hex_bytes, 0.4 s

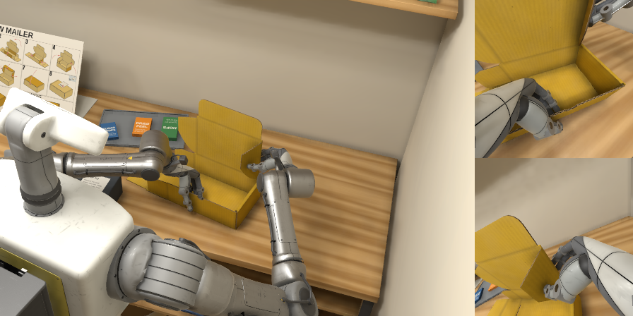R 120 1158 1283, -73 51 45, 56 7 83, 39, tips 14 24 134, 24 78 135, 7 81 135, -11 79 131. L -58 1284 1220, 22 84 -49, -48 -35 -80, 18, tips 16 -33 135, 25 -68 135, 7 -67 136, -11 -64 129. Base. Camera 2111, 4 67 74, 100 -6 0

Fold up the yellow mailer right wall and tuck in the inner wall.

87384D8B8800800800FFF8118D57C07F57577D78007977E98017CE7FF800800800800800800CD9800800800800800800800800800800800800800800800
